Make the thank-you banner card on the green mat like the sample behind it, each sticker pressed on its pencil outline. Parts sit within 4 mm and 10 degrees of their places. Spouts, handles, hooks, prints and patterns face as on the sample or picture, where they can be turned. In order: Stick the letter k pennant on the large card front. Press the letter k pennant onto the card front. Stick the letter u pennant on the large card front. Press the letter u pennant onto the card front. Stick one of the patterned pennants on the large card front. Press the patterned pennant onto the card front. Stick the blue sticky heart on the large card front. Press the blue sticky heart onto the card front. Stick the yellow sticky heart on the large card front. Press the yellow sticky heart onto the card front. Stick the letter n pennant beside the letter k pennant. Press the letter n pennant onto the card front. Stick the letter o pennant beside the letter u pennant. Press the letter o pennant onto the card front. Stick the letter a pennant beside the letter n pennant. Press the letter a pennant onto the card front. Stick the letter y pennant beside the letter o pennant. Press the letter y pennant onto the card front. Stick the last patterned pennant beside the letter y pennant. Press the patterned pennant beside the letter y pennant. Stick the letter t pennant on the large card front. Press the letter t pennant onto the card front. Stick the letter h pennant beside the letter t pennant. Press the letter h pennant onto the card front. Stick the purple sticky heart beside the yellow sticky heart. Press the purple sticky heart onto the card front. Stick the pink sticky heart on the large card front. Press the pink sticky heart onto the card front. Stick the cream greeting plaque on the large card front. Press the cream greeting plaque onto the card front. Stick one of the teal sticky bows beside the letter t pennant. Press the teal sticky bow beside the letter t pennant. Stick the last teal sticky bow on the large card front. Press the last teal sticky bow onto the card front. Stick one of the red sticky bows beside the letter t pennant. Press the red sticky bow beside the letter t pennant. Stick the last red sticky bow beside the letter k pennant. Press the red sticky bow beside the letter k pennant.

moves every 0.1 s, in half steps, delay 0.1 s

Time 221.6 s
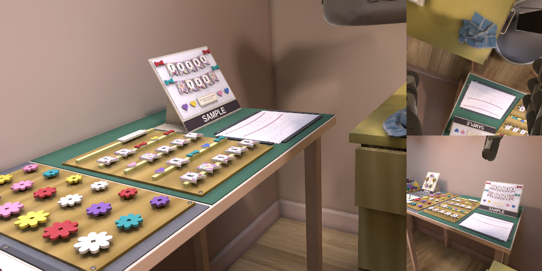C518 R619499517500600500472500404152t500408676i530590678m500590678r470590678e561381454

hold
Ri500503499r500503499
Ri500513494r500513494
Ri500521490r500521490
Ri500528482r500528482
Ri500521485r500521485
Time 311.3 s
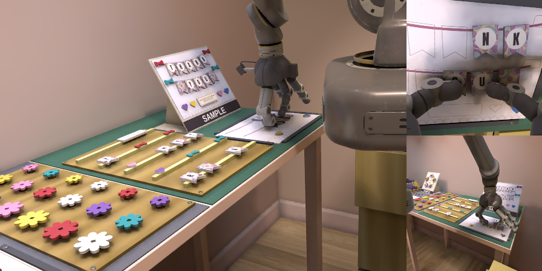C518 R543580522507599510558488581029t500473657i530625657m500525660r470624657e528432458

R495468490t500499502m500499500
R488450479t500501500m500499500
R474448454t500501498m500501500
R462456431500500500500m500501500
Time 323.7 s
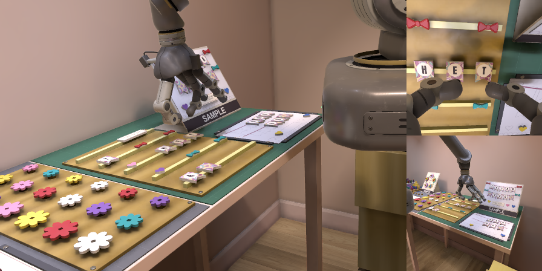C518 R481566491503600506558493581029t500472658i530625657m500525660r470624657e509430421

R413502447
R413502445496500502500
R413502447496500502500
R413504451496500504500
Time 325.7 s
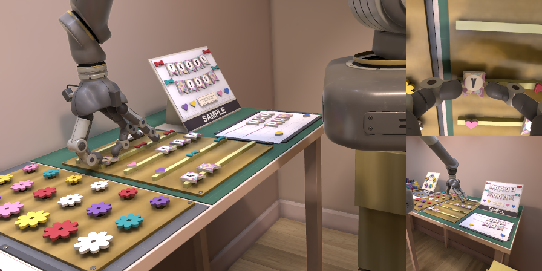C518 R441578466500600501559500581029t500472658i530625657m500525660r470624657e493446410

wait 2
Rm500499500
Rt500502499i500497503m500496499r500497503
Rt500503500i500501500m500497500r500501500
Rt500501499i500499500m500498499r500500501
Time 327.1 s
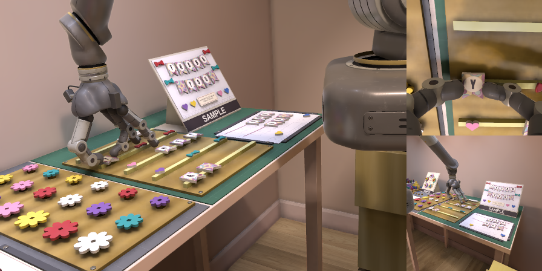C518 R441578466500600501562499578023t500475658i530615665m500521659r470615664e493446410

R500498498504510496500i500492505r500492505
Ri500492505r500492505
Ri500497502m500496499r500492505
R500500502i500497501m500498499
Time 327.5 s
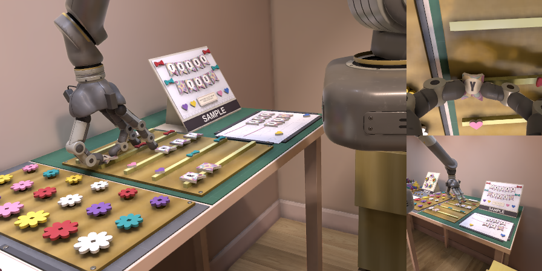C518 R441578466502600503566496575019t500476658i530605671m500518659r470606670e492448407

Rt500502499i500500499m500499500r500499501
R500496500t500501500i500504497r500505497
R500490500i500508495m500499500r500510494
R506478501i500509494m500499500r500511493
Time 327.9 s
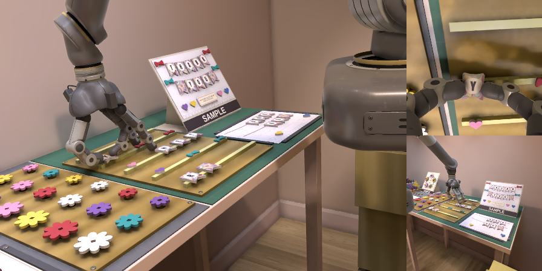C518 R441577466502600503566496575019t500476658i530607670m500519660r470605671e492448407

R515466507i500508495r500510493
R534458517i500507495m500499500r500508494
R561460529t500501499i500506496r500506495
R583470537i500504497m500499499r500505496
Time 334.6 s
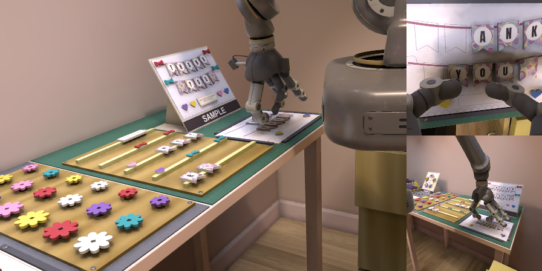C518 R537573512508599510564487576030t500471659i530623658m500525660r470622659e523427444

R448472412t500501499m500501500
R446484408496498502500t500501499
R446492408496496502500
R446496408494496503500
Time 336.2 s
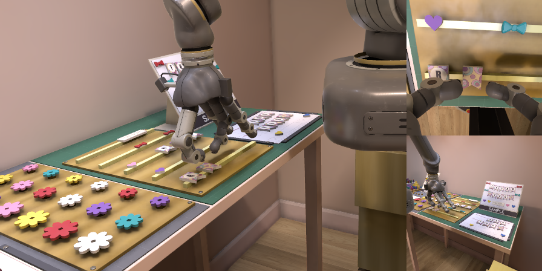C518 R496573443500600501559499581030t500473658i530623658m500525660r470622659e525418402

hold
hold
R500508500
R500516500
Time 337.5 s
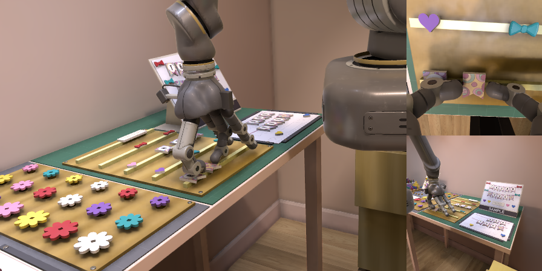C518 R496578442500600500559500581029t500473658i530623658m500525660r470622659e521421405

Rt500503499i500498502m500494498r500498501
Rt500503498i500493506m500494497r500494505
Ri500490508m500495498r500492506
Rt500503499i500490508r500493505
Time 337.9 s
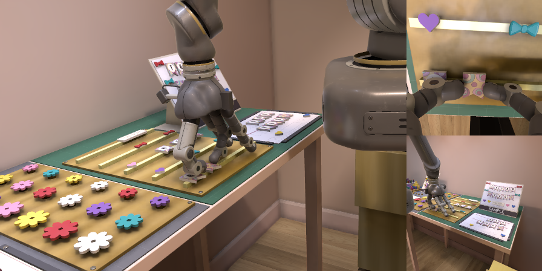C518 R496578442500600500559500581023t500475657i530620662m500521659r470616665e520421405

R500500502500502500500i500492506r500495503
R500500500500506500500t500503499i500494504m500495498r500499501
R500500500502512500500t500504499r500501499
R500498500504512498500
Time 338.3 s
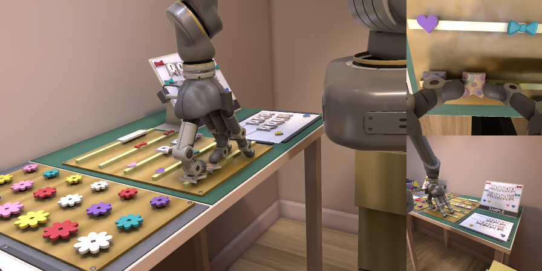C518 R496578442500600500561500579023t500475658i530609669m500521659r470606672e520421405

R500498500504510498500i500496502
R498500500504506498500i500495503
Rt500503499m500497500
Ri500496502r500506496
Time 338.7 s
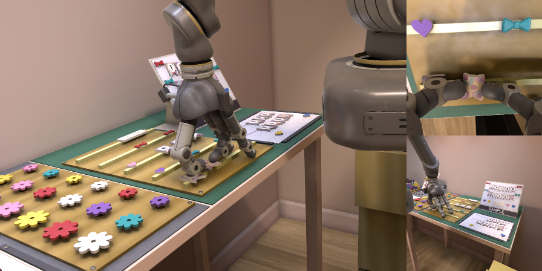C518 R496578443502600503566497575019t500477658i530605672m500519658r470603674e519422401

Ri500499500r500507495
R502498500t500502499i500502499m500498500r500509494
R502492500t500501500i500505497m500499500r500511492
R502486500i500507495r500512491
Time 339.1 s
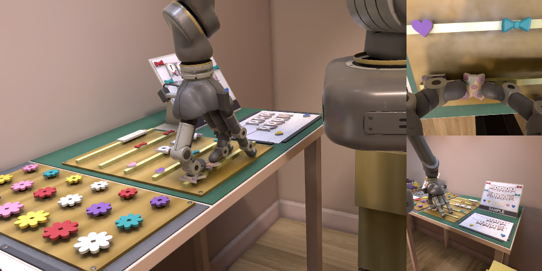C518 R496578442502600503566496575018t500478658i530604672m500519660r470605672e520422400

R505472510i500508494m500500499r500512491
R510460521i500509494r500511491
R524460548t500500499i500509494r500511492
R538466573500502498500i500507495m500499500r500509493
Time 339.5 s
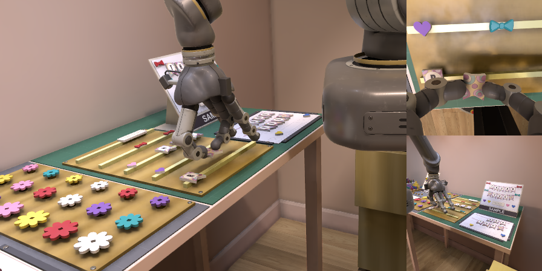C518 R498571446501600503566497575020t500477658i530613666m500521660r470613667e525419400

R546476588i500505496
R548486592502502498500i500504497r500506495
R550494594t500501500m500498499
R550498594504502496500i500501500r500501499
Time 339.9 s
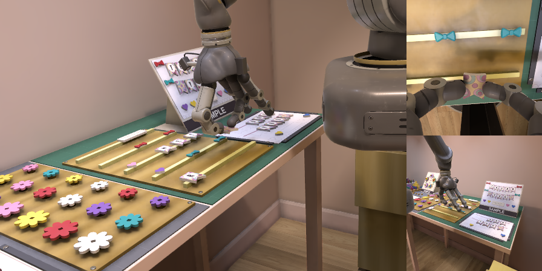C518 R508566465502600503567496574021t500477658i530620661m500521660r470621660e528416409

R548502594504504496500i500499501
R548506594504504498500m500497499r500499501
R548514594504502498500i500500499r500499501
R548522590504502498500i500502498r500498502
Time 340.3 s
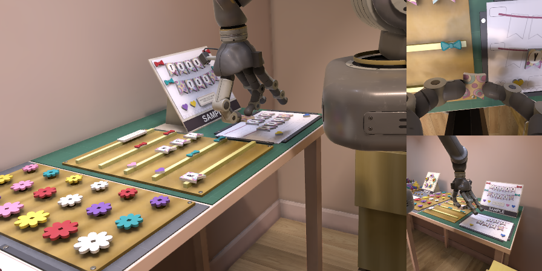C518 R519567487504600505569493572021t500476658i530618663m500521660r470622660e525419421

R539534575504502498500r500499501
R529542558504502498500m500498499
R517538533m500499499
R507528511502502500500i500505496r500501499
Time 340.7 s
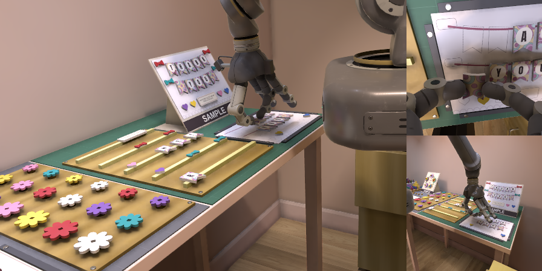C518 R527575502506600506569491571021t500476658i530616664m500520660r470620661e519426437

R502514502
Ri500505495
Rm500498499
Ri500501499
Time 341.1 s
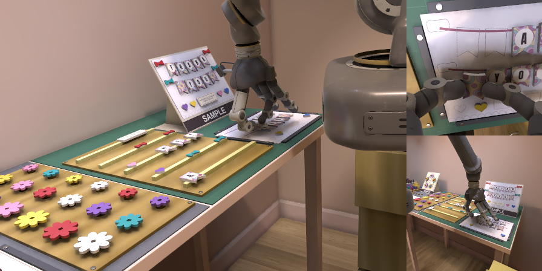C518 R527578503506600507570491571021t500476658i530619662m500521660r470619662e518429440

Rr500502498
R498506498i500503497r500501499
R498512498i500503498
R500514500
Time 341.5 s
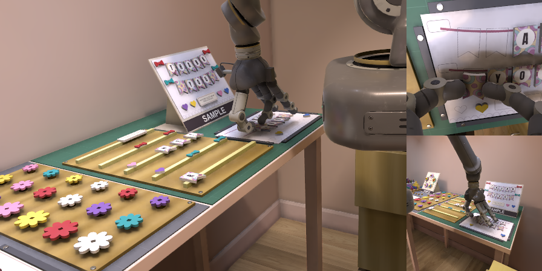C518 R527579502506600507570491571021t500476658i530617664m500521660r470618663e518429440

R500512500
R500508500
R500504500
Ri500499501
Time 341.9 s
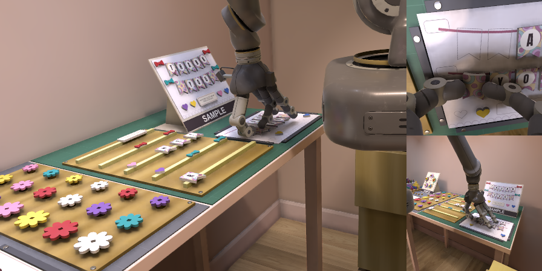C518 R527581502506600507570491571021t500476658i530620661m500521660r470617664e517430442

Rr500502498
Rt500501500i500499500m500499500r500501499
Rt500499500m500501500r500501500
Rt500497500i500501499m500502500
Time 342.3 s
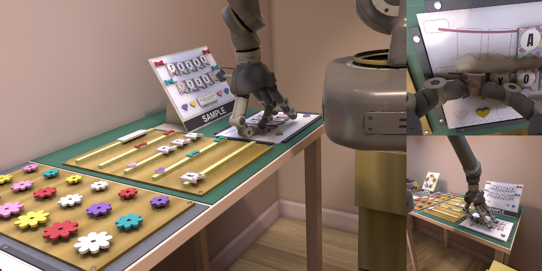C518 R527581502506600507570491571021t500476658i530618663m500521660r470615665e517430443

Rt500496500m500504500
Rt500496500r500502498
Ri500505496m500503500r500505496
Ri500505496r500506495
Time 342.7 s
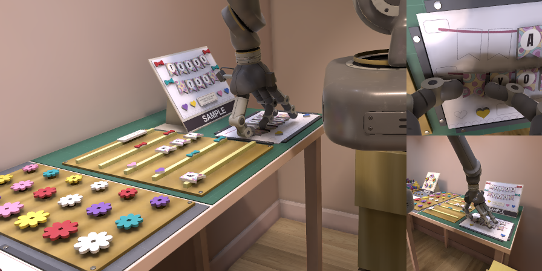C518 R527581502506600507570491571028t500473658i530617664m500524660r470617663e517430442

Ri500505496r500506495
Ri500505495
Ri500504496
Rr500502499
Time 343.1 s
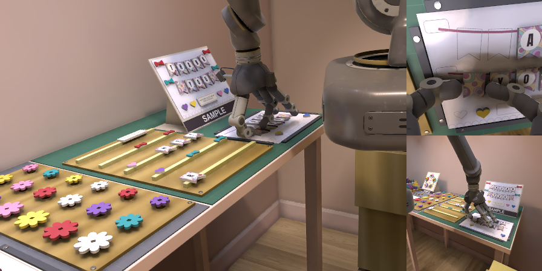C518 R527581502506600507570491571030t500472658i530621660m500525660r470623658e517430442

Ri500503497
hold
R500492500
R502486502502500500500i500503497
R511486509504500498500i500503497
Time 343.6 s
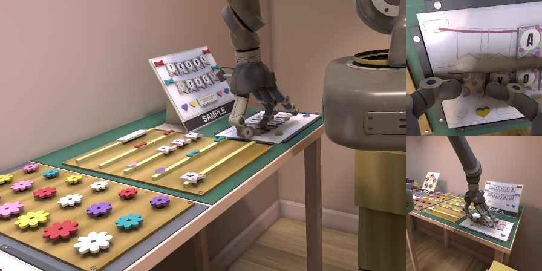C518 R527580502506600507570491571030t500472658i530619662m500525660r470624658e517430442

R522490518504500496500i500503497
R524500522502500496500i500503497
R520508518i500503497
R511512511
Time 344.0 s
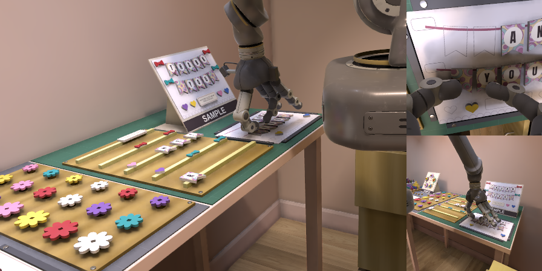C518 R531578506509599509570487571030t500472658i530617664m500525660r470624658e518430442

R504512504i500505496
R500512498
R500514500
Ri500505496
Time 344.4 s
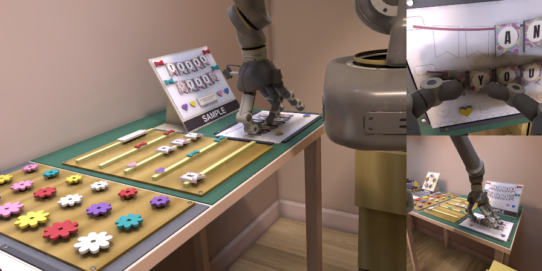C518 R532580507508599509570488571029t500473656i530618663m500525660r470624658e518431445

Ri500505496
Rt500498503
Rt500498504
hold
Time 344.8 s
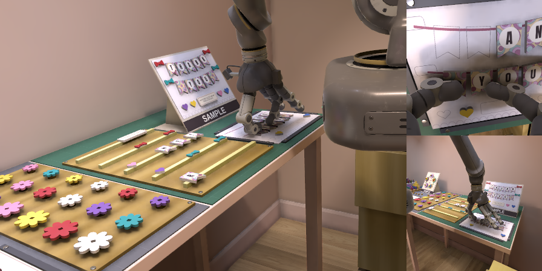C518 R532581507508599509570488571029t500473655i530623658m500525660r470624658e518431445

R502500502t500498505
R500486500t500498503
R492464499t500499502
R479446494t500501500
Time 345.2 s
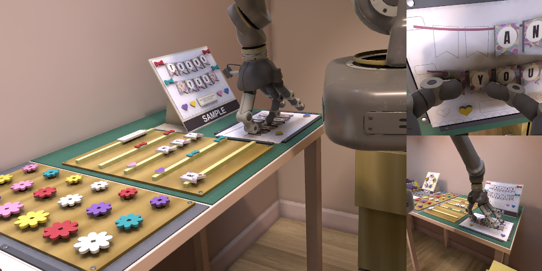C518 R532579507508599509570488571030t500472659i530625657m500525660r470624658e518430444

R449444486500498500500t500501499
R420454483498496502500
R404470478496494502500
R398486477494492505500
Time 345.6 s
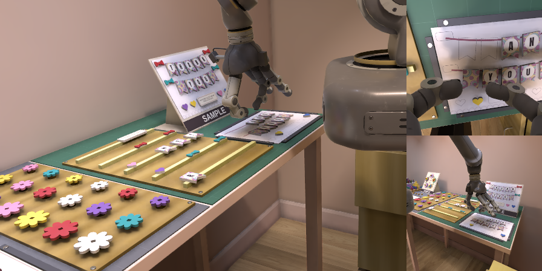C518 R522568505507599509569488572030t500473658i530625657m500525660r470624658e518426432

R396500477493490507500e470516482
R398508477493488507500e469520491
R408520480493490507500
R426528484493490507500
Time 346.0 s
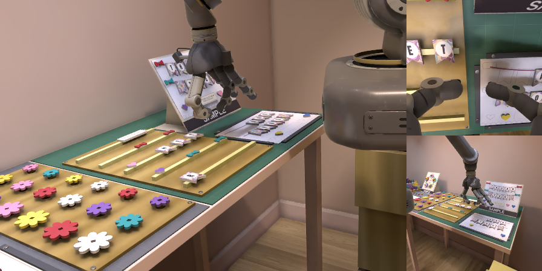C518 R499567499503600505564494577029t500473658i530625657m500525660r470624658e512429427

R457528492494492505500
R482524496496496504500
R496514498
hold
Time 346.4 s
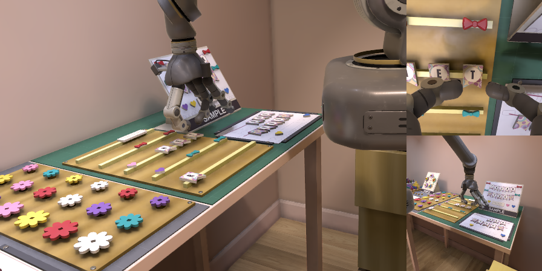C518 R488573497500600501559499581029t500473658i530625657m500525660r470624658e507433430

hold
R500508500
R500518500
R498522502
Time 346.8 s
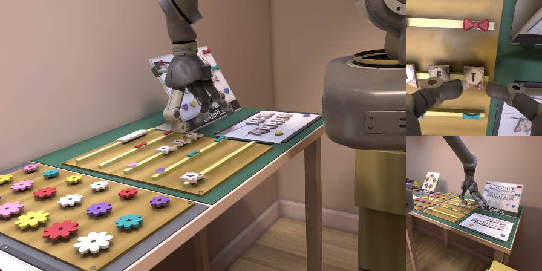C518 R488574497500600500559500581029t500473658i530625657m500525660r470624658e507434431

R500518500
R502512500
R500506500
hold
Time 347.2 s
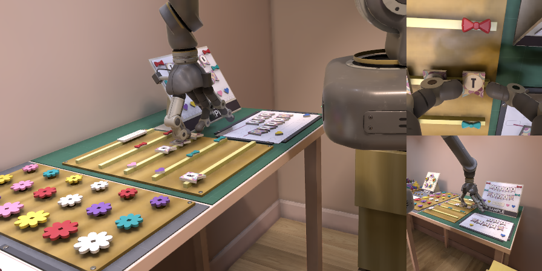C518 R488578497500600500559500581029t500473658i530625657m500525660r470624658e506436432

R500502500
Rt500503500m500496500
Rt500501499i500499501m500498499
Rt500503499i500495504m500495498r500497502
Rt500503499i500493506m500495498r500492506
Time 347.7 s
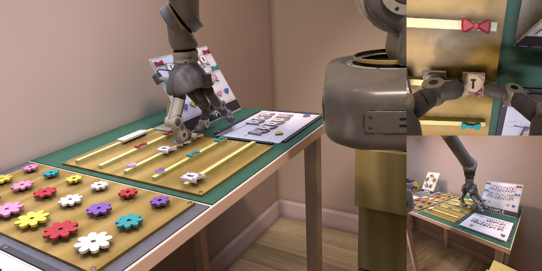C518 R487578497499600500559500581025t500474657i530624657m500523660r470624658e506436433

Rt500503499i500493506r500490508
Rt500503499i500492506r500493506
Rt500504499i500492506m500496499r500497502
R500500500500506500500i500492506r500498501
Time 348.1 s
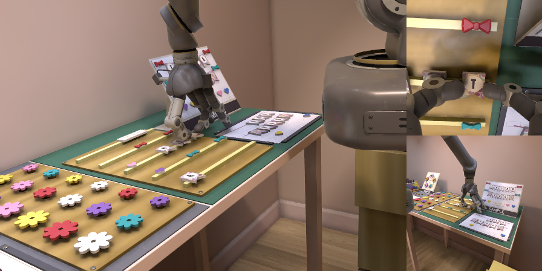C518 R487578497499600500559500581023t500475658i530616665m500521659r470610669e505436433

R500500500502512498500i500492505r500497502
R500500500504512498500i500492505r500495503
R498498500506510497500i500493504m500495498r500495503
R500498500504506498500t500504498i500493504m500495498r500497502
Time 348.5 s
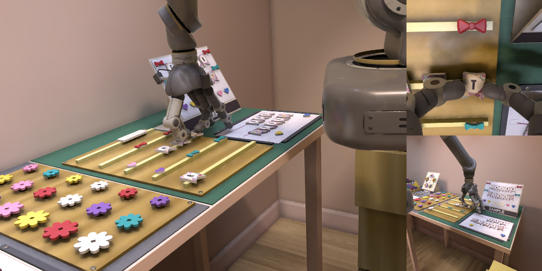C518 R487578497501600502565498576021t500476658i530606671m500520659r470607671e504436431

Ri500494503r500497502
Rt500503499m500496499r500498501
Ri500497501r500501499
Ri500499500m500497499r500503498
